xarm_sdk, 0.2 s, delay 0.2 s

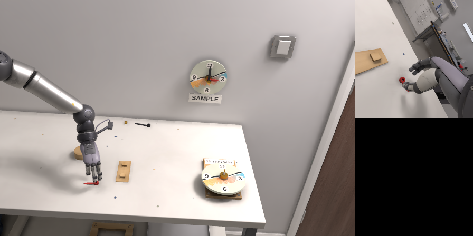R 240 -482 43, -1 0 -100, -100 -10 1, 30, tips 13 18 105, 20 60 105, 5 60 105, -9 34 55. Base. Camera -642 -497 830, 81 -23 -54, -24 -97 6
arm.set_servo_cartesian([239.8, -481.9, 43.3, 179.7, -0.1, -84.5])
arm.set_gripper_position(315)
arm.move_thumb(12.8, 17.9, 104.5)
arm.move_index(20.0, 60.2, 105.5)
arm.move_middle(4.8, 60.5, 105.1)
arm.move_ring(-8.6, 34.1, 55.2)
base.move(0.0, 0.0, 0.0)

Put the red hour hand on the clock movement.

arm.set_servo_cartesian([240.0, -480.5, 37.7, 179.8, 0.0, -85.0])
arm.set_gripper_position(283)
arm.move_thumb(12.8, 20.9, 104.5)
arm.move_index(20.0, 58.2, 105.4)
arm.move_middle(4.8, 59.8, 105.1)
arm.move_ring(-8.6, 33.3, 54.8)
